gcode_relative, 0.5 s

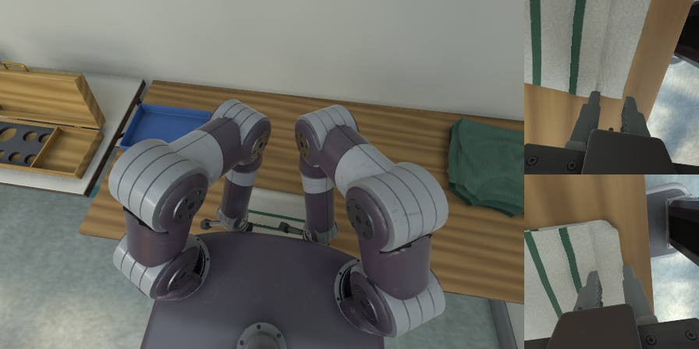R 198 -109 45, 0 0 -100, -100 2 0, 28. L 210 112 43, 1 0 -100, -100 2 -1, 28. Base. Head 8 62. Camera 5 9 880, 46 7 -88, 14 -99 0

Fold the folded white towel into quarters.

T1 G91 G1 X10.6 Y-5.0 Z-1.8 A0.0 B-0.4 C0.0 S47.0
T2 G91 G1 X11.6 Y-6.7 Z-1.3 A0.1 B-0.4 C-0.1 S47.5
